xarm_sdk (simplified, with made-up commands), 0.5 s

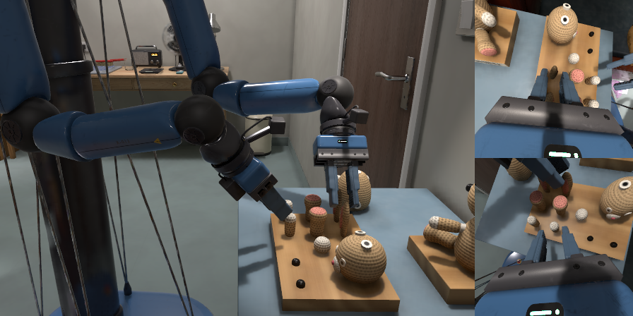R 503 11 869, 33 54 -78, 85 -52 0, 33. L 592 105 867, 35 -54 -77, -83 -55 0, 26. Base. Camera 794 -542 1188, -53 78 -34, 83 56 0
right.set_servo_cartesian([503.0, 11.0, 868.6, -179.8, -39.0, 58.5])
right.set_gripper_position(295)
left.set_servo_cartesian([592.2, 105.4, 867.2, 179.7, -40.0, -56.2])
left.set_gripper_position(238)
base.move(0.0, 0.0, 0.0)

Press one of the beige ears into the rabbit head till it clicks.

right.set_servo_cartesian([503.1, 10.9, 868.3, -179.8, -39.0, 58.5])
left.set_servo_cartesian([600.4, 93.0, 848.9, 179.8, -39.9, -56.2])
base.move(0.0, -0.1, 0.0)
